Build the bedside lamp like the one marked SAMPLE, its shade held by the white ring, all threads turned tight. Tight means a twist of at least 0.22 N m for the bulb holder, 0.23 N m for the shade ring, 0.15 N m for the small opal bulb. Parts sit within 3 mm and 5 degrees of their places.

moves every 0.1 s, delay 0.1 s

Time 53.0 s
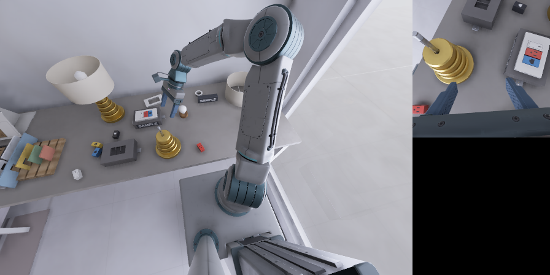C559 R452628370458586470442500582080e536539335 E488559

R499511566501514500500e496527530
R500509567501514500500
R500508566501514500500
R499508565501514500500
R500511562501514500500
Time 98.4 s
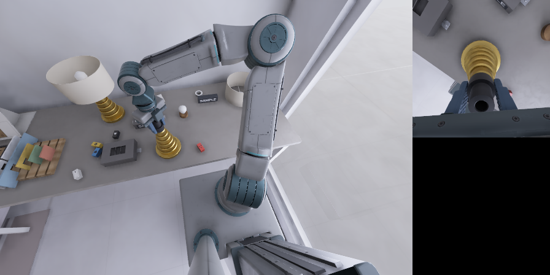C559 R451619332500600500553500585041e537543340 E488559

R501500500500513500496
R501500500500536500500
R501500500500554500500
R501501500500560500500
R501501501500561500500
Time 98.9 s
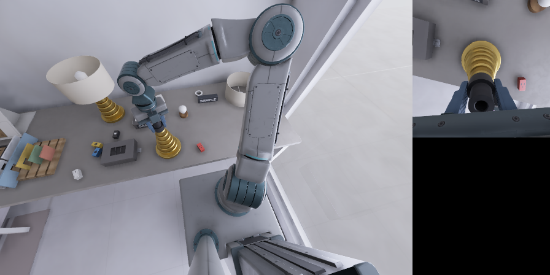C559 R450619332500600500593500537041e535534329 E488559

R501501501500561500500
R501501501500561499500
R501501501500562499500
R501501501501562499500
R502501501501562499500
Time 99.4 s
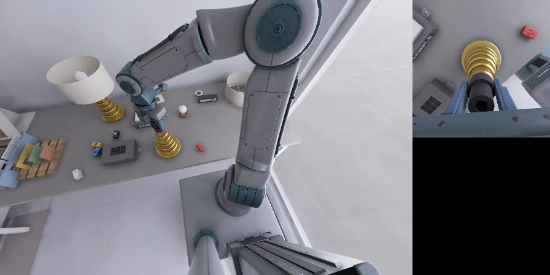C559 R450619333499600500583500445041e529526315 E488559

R502501501500561499500
R502501501500561499500e490494481
R502501500500561499500
R502501500500561499500
R502501500500562499500
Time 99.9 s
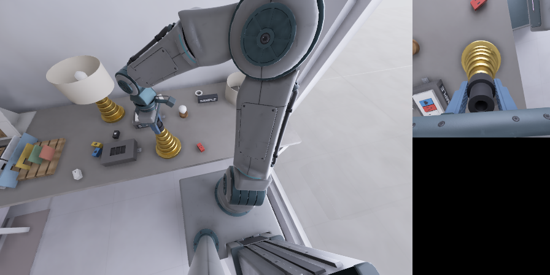C559 R450619333500600500492500400041e523521302 E488559

R502501500500562499500
R502501500500561499500
R502501500500561499500
R501501500500561499500
R501501500500561499500
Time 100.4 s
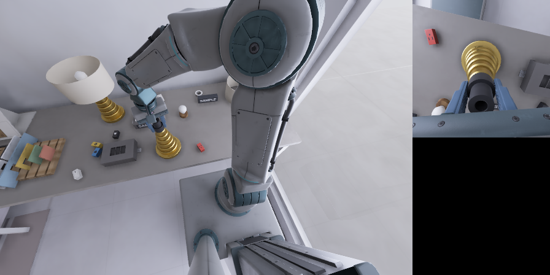C559 R450619333499600500405499469041e519520296 E488559

R501501500500561499500e498499498
R501501500500561499500
R501501500500561499500
R501501500500561499500
R501501500500548499500
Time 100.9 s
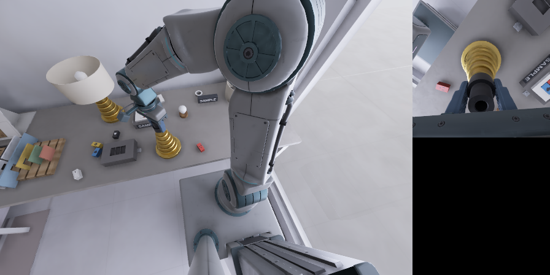C559 R450620333499600500428499569041e518520294 E488559

R501501500500525499500
hold
R500501500500501499500
hold
hold
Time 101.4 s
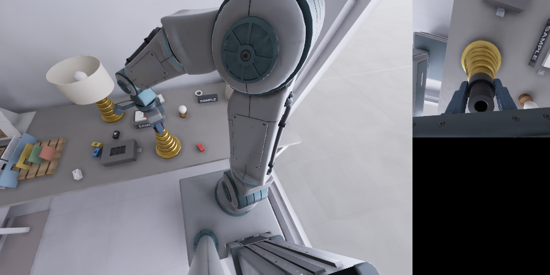C559 R450620333500600500445500584041e517520293 E488559

hold
R500501500500499500510
R500501500500499500509
hold
hold
R500499500500487500500
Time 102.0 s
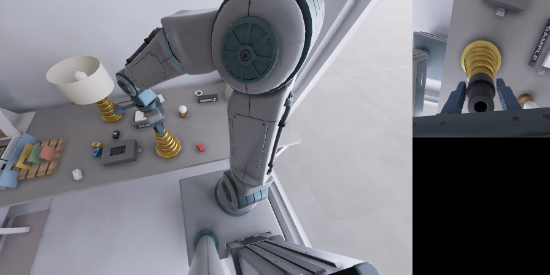C559 R450620333500600500445500584050e517520293 E488559

R500500500500464500500
R501500500500447500500
R501500500499441500500
R500500500499440500500e504501508
R500500500500439500500
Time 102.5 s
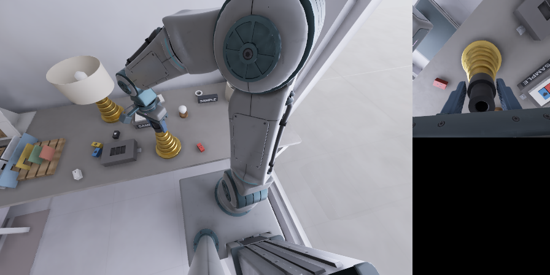C559 R450620333500600500403500525050e518520295 E488559

R501500501500439500500
R500499500500439500500
R500500500500440500500
R500500500500440500500e506502509
R500500499500440500500
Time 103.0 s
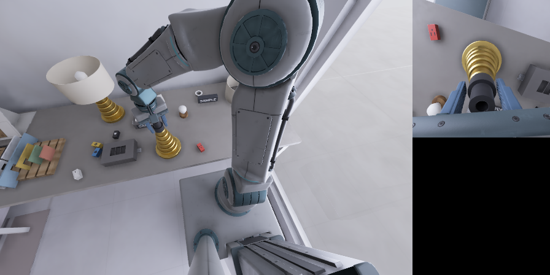C559 R451620333500600500432500427050e521520298 E488559

R500500500500439500500
R500500500500439500500
R501500500499440499500e509505516
R501500500499440499500
R500500500500440500500
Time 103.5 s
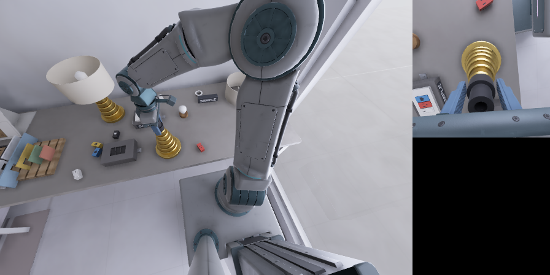C559 R451620332500600500532500405050e525522305 E488559

R500500500500440501500e514508525
R500500500500440500500
R500500501500439500500
R500500500500439500500
R500500500500440500500
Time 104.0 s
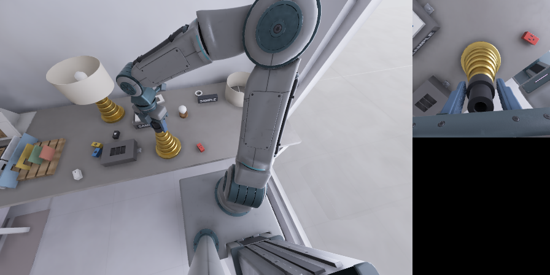C559 R450620332500600500596500472050e530527316 E488559

R500500500499440500500
R500500500499440500500
R500500500500440500500
R500500500500453500500
R500500500500475500500
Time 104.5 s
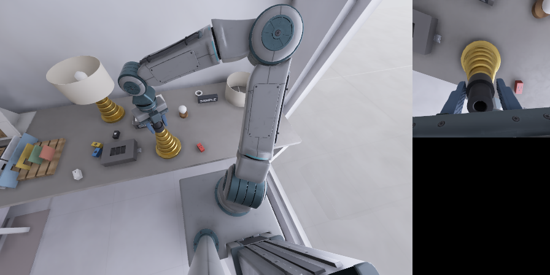C559 R451620333500600500563500577050e536541337 E488559

R500500500500493500496
hold
R500500499500501500496
hold
R501500500500500500496
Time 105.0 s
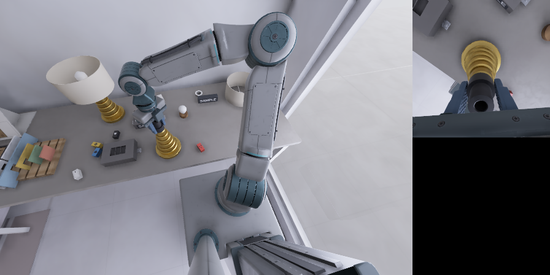C559 R451620332500600500553500585042e537542338 E488559

hold
R500500501500500500496
hold
R500500500500513500500
R501500500500536500500
R501500500500554500500
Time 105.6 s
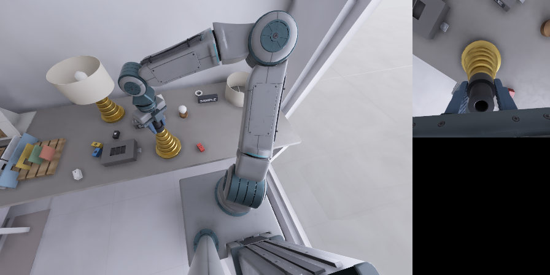C559 R450620332500600500570500571041e536539335 E488559

R501500501500560500500e491475467
R501500501500561499500
R501500501500561499500
R501500501501561499500
R501500501501561499500
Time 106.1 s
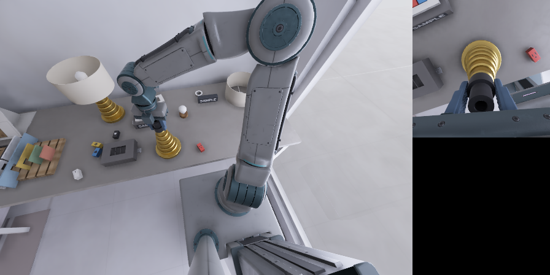C559 R450620332499600499599501484041e532529321 E488559

R502500501501561499500
R502501501500561499500
R502501501500561499500
R502501501500561499500
R502501500500561499500e491497485
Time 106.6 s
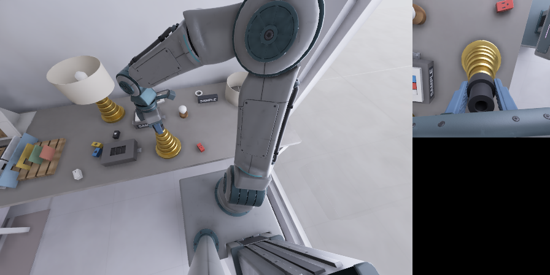C559 R450620333499600500524500403041e523522303 E488559

R502501500500561499500
R502501500500561499500
R502501500500562499500
R502501500500562499500
R502501500500561499500
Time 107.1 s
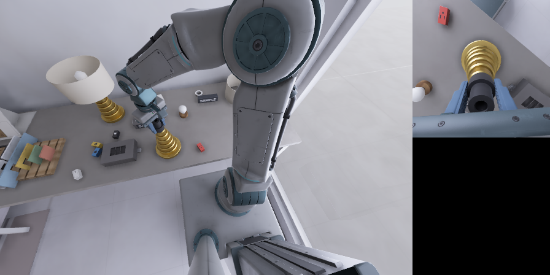C559 R450620333499600500433500425041e521520298 E488559

R502501500500561499500
R502501500500561499500
R501501500500561499500
R501501500500560499500
R501501500500560499500
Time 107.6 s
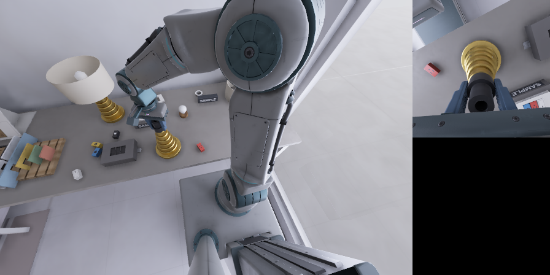C559 R450620333499600501403499523041e518520295 E488559

R501501500500561499500
R501501500500548499500
R501501500500525499500
hold
hold
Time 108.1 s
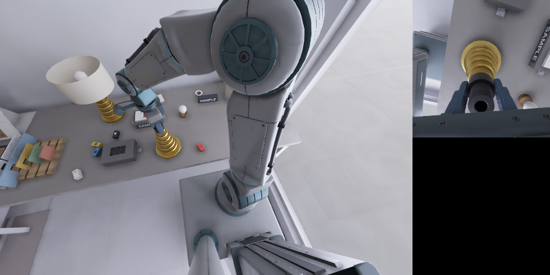C559 R450620333500600500445499584041e517520293 E488559

hold
R500501500500500500510
R500501500500500500509
hold
hold
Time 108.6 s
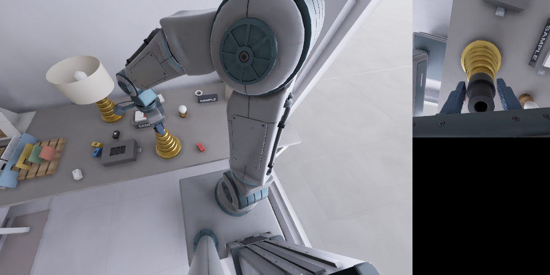C559 R450620333500600500446499584050e517520293 E488559

R500499500500486499500e502500505
R500499500500464500500
R501500501499447500500
R501500500499440500500
R500500500499439500500
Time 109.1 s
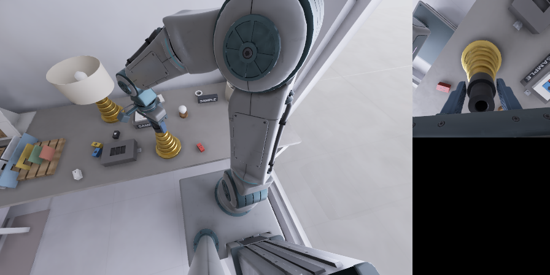C559 R450620333500600500410500544050e518520295 E488559

R500500500500440500500
R500500500500440500500
R500500500500440500500
R500500500500439500500e506502509
R501500500500439500500
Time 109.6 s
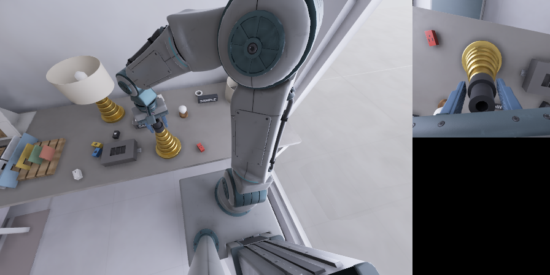C559 R450620333500600500418500443050e519520297 E488559

R501500500499440500500
R500500499499440500500
R499500500500440500500
R500500500500439500500e508504515
R500500500500439500500
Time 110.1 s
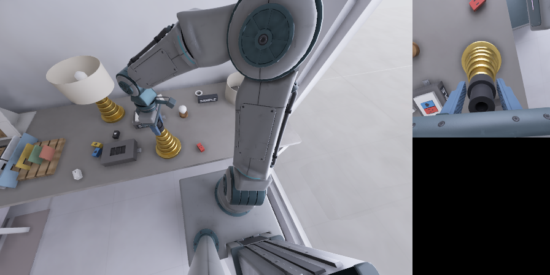C559 R450620333500600500522500402050e523522303 E488559

R501500500500440500500
R501500500500440500500e513509524
R500500500500440500500
R500500501499440500500
R500500500500440500500
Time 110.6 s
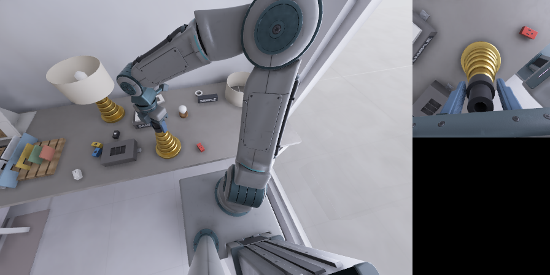C559 R451620333500600500593500462050e528525313 E488559

R500500500500440500500
R500500499500440500500
R500500500500440500500
R500500500500439500500
R500500500500452500500
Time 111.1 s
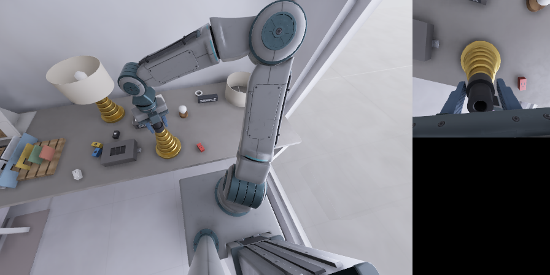C559 R451620333500600500570500571050e536538334 E488559

R500500500500475500500
R500500499500493500496
hold
R500500500500501500496
R500500500500501500496
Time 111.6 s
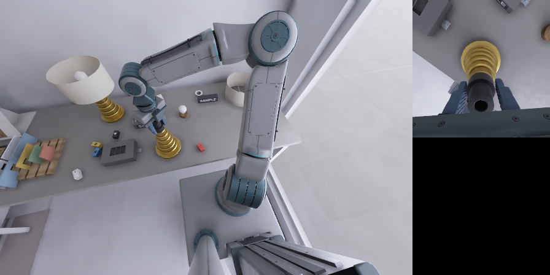C559 R451620332500600500553500585044e537541337 E488559

R500500500500501500496
R500500501500500500496
hold
R500500501500500500496
R500500501500513500500
R500500501500536500500
R500500501500554500500
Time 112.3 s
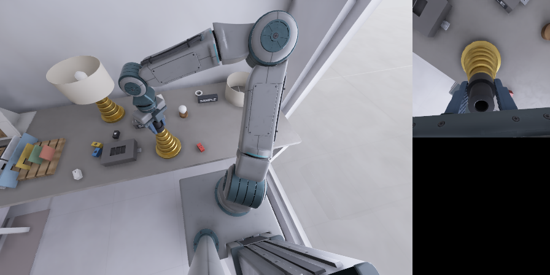C559 R450620332500600500563500578041e536538334 E488559

R501500501500561500500
R501500501500562500500
R501500501500563499500e486479465
R501500501500563499500
R501500501501562499500
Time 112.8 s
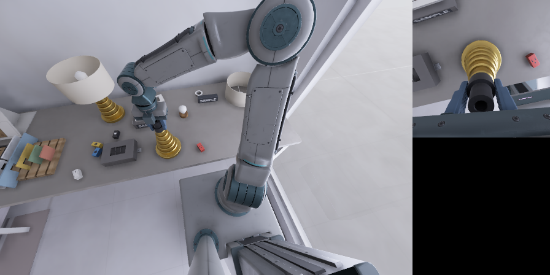C559 R450620332499600500599501483041e530527317 E488559

R502500501501562499500
R502500501501562499500
R502500501500562499500
R502500501500562499500
R502500501500562499500
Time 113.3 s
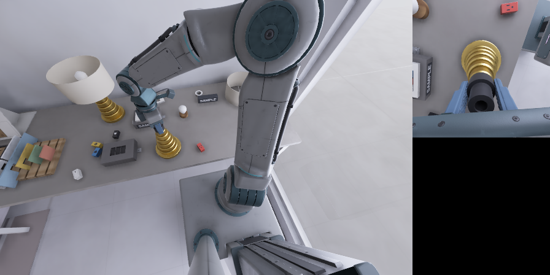C559 R450620333499600500531500405041e523521303 E488559

R502500501500562499500e493497490
R502500500500562499500
R502500500500562499500
R502500500500562499500
R502500500500562499500
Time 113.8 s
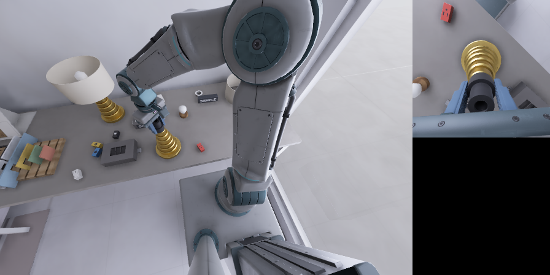C559 R450620333499600500439500421041e520520298 E488559

R502500500500563499500
R502500500500562499500
R501500500500562499500
R501500500500562499500
R501500500500557499500
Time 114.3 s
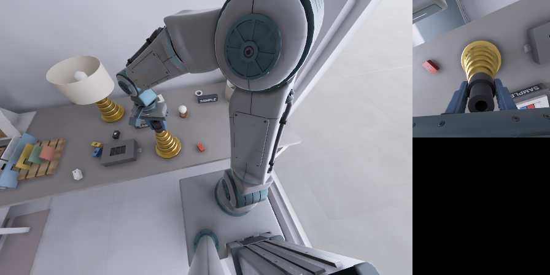C559 R450620333500600500404499528042e518520294 E488559

R501500500500547499500
R500500499500535499506
R500500499500526500500
R501500501500517499500
hold
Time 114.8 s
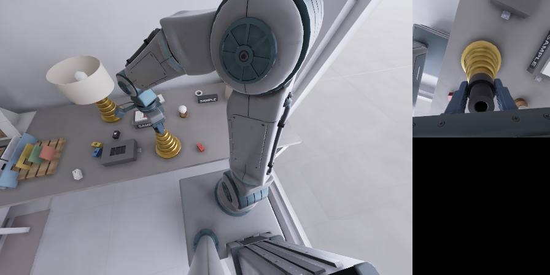C559 R450620333499600500439499579042e517520293 E488559

R500500500
R500500500500501500500
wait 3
R500500500500501500510
R500500500500501500509
hold
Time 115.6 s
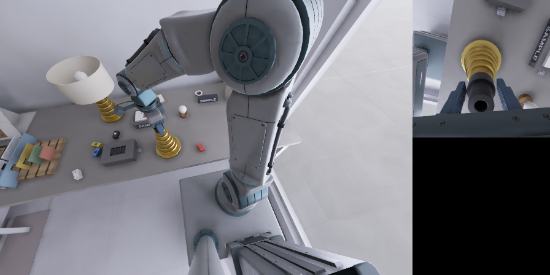C559 R450620333500600500445500583051e517520293 E488559

R500500500
R500493500
R500480500
R501468500
R501461501
R507464504
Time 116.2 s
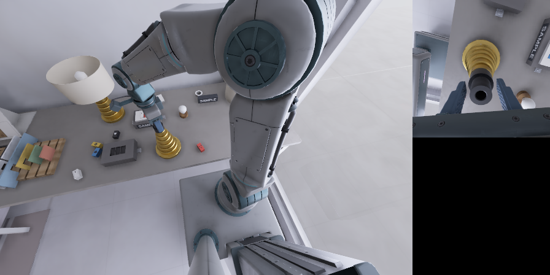C559 R451611333500600500445499583050e519518288 E488559

R515472510
R528484517
R539494526
R548502531
R552508534
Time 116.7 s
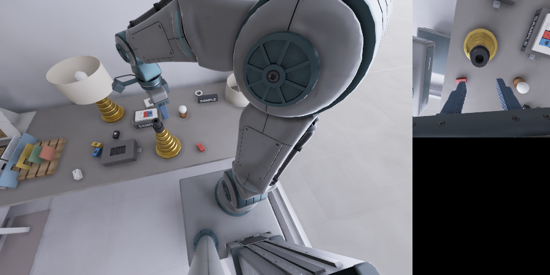C559 R461601340500600500445499583050e523517282 E488559

R554511534
R554512534
R554511534500500500496
R553511534
R553511535
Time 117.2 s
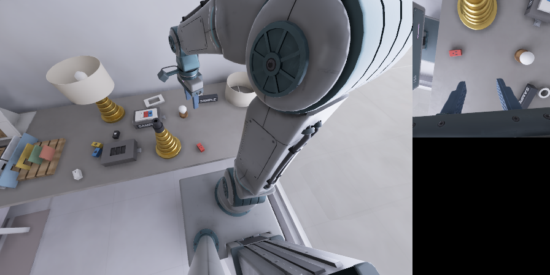C559 R488606357499600500445499583050e526517284 E488559

R553511535
R554510534
R554510534e513506527
R554509535
R554509535500499500497
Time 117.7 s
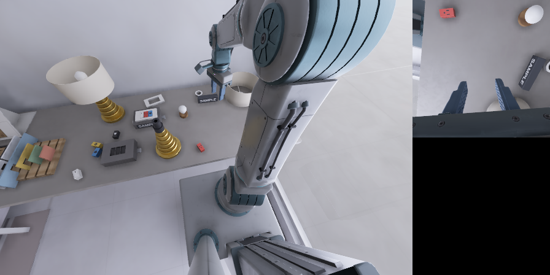C559 R515611376500600500445500583046e530519296 E488559

R553509535
R553509534
R554508535
R554508535
R553509534
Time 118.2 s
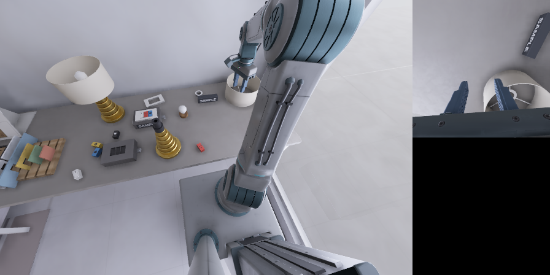C559 R545616396499600500444500583043e541527316 E488559

R553512534
R548516531
R540521526
R527524518
R515523510
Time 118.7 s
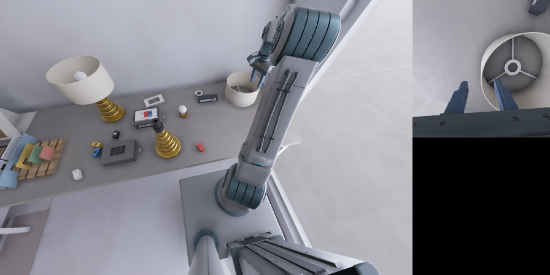C559 R569624411499600500444500583043e551539331 E488559

R506517504e508508507
R502508501
R500502500
hold
hold
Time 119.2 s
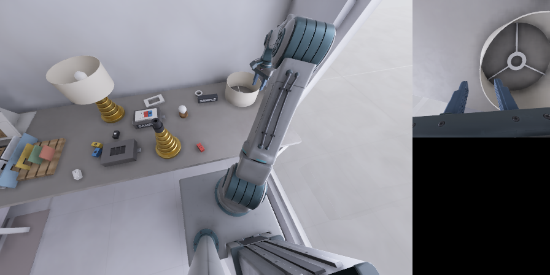C559 R572630413500600500444500583043e553541333 E488559

hold
R500513499
R500526498
R500533498
R499531499
